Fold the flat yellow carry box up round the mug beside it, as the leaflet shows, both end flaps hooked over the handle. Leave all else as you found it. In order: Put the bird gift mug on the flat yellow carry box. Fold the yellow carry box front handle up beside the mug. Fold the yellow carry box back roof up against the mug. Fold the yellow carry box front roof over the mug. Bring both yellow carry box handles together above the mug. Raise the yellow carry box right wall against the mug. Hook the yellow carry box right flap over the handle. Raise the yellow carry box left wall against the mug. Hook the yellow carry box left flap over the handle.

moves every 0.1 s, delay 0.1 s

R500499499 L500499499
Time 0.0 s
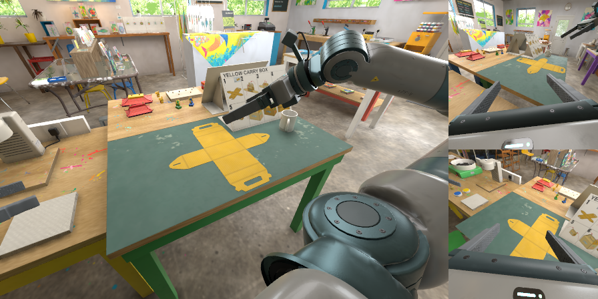C537 R511559372433560543554500584128e636540321 L386587318554523581584478450128e363610190 E455537

R500497499 L500497499
R500491499e499493502 L500492499e500493501
R500483498e499484501 L500484499e500485501
R501474498e499477502 L501474498e500477501
R501467498e499473503 L501467498e499471501
R501465499e498472504 L501465498e499469502
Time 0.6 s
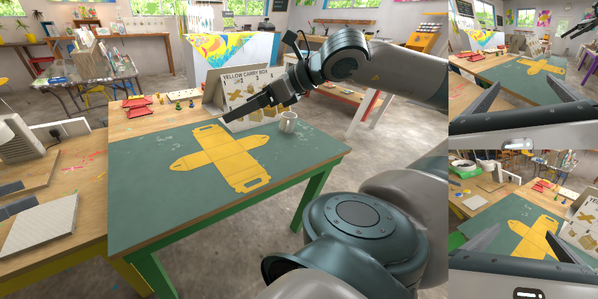C537 R512558372433560543554500584128e636539322 L386586318554523581584478450128e362608190 E455537

R500467499e499471503 L500468499e499469501
R500470499e499471502 L500471499e500471501
R500471499e499471502 L500471499e500471501
R500470499e499471501 L500470499e500471501
R500471499e499472502 L500470499e500472501
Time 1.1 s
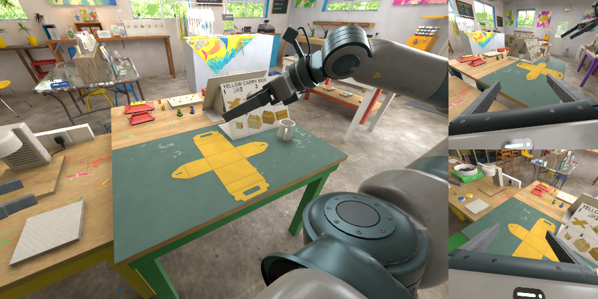C537 R512558372433560543554500584128e636539322 L386585318554523581584478450128e362608190 E455537

R500471499e499472502 L500471499e500472501
R500472498e499473501 L500472499e501473500
R500475498e500472500 L500475499e502474500
R501482498e501476499 L500482498e502480499
hold
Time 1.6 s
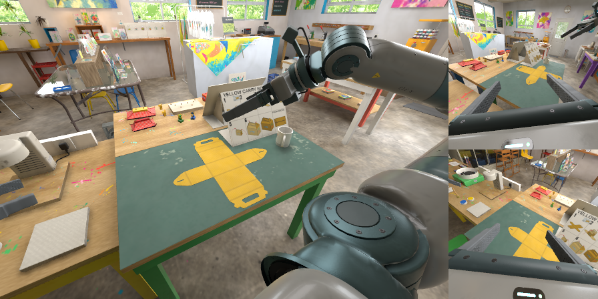C537 R511558372433560543554500584128e636539322 L386586319554523581584478450128e362609190 E455537

hold
hold
hold
hold
B501499495
B502496485
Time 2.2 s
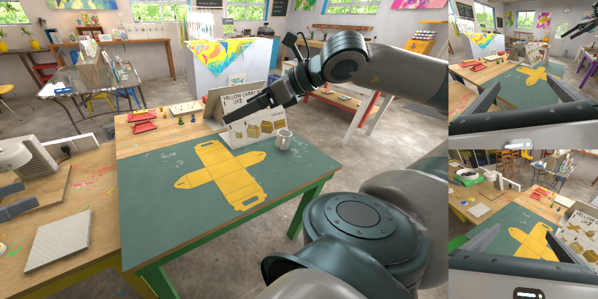C537 R512559372433560543554500584128e636540321 L385587318554523581584478450128e362610190 E455537

L501499500 B504493474
B506491463
B507488452
B508485443
B509483436
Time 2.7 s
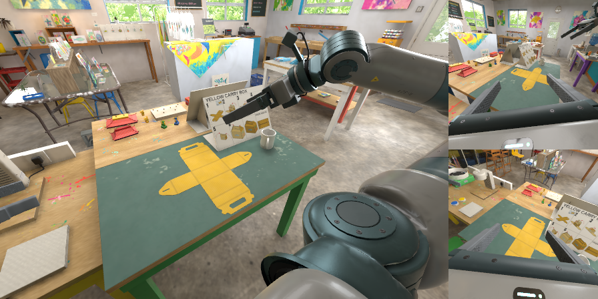C537 R512559372433560543554500584128e639540320 L386587319555523581584477450128e363610194 E455537

B510482429
B511481423
B511480420
B511479419
B511479420
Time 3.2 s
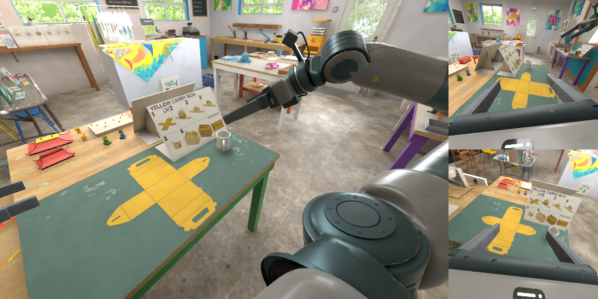C537 R512559372433560543554500584128e640540318 L386587318555523581583477450128e362610195 E455537

B511480422
B510481425
B509483431
B509485438
B508487447
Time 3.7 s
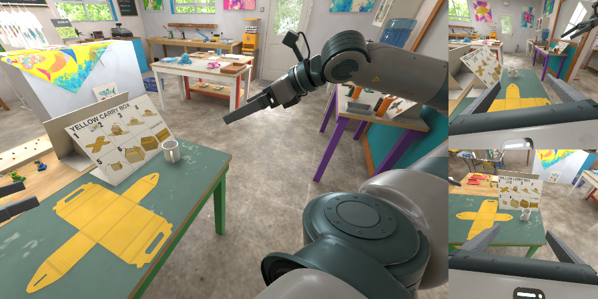C537 R512559372433560543554500584128e636540321 L386587318555523581584478450128e362610189 E455537

B506489456
B505491466
B504494477
B502498490
hold
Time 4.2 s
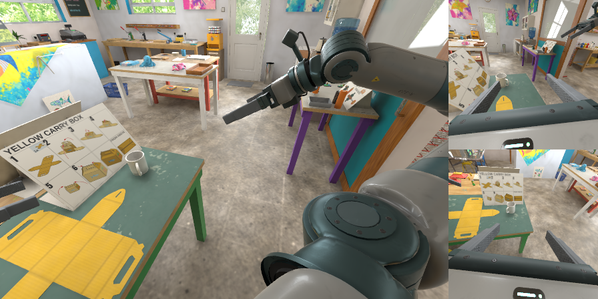C537 R512559372433560543554500584128e636540321 L385587318555523581584478450128e362610189 E455537

hold
hold
hold
hold
R500499499
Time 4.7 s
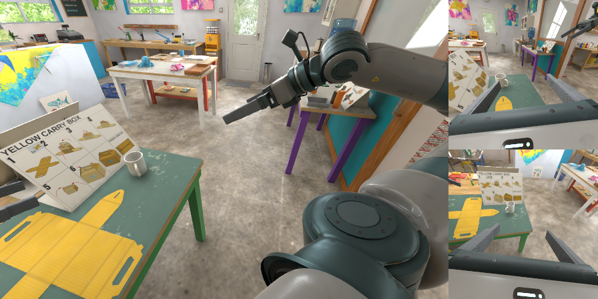C537 R512559372433560543554500584128e636540321 L385587319554523581584478450128e363610190 E455537

hold
hold
hold
hold
E505500
E524501
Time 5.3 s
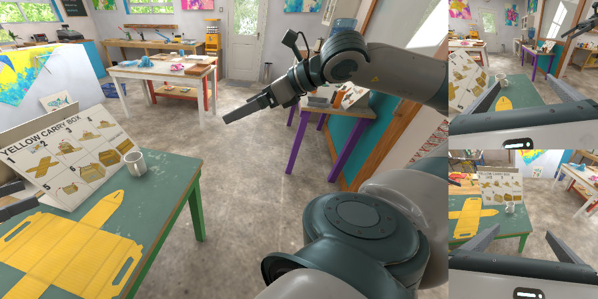C537 R512559372433560544555500584128e636540321 L386587319555523581583478450128e362610190 E455537

E555503
E589504
E618506
E635506
E637506
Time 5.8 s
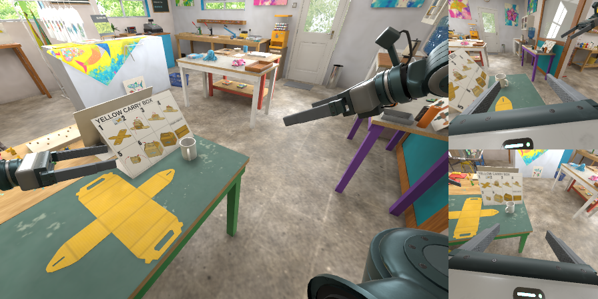C539 R573559353459560568586500551128e663540253 L437586361584523548553478418128e359610255 E481539

E624506
E597505
E561503
hold
hold
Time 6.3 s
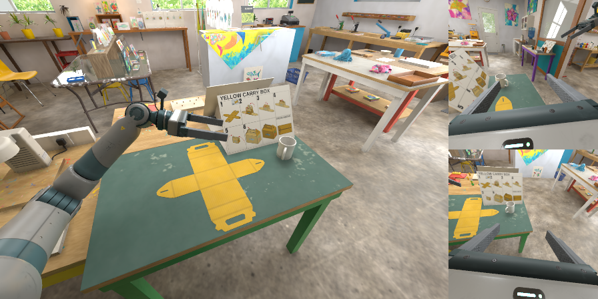C540 R623558306496560580600500505128e655540175 L506586376597523503509478403128e388609319 E509540

hold
hold
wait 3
R498499500
R495500502500498501500
R490502505500495503500
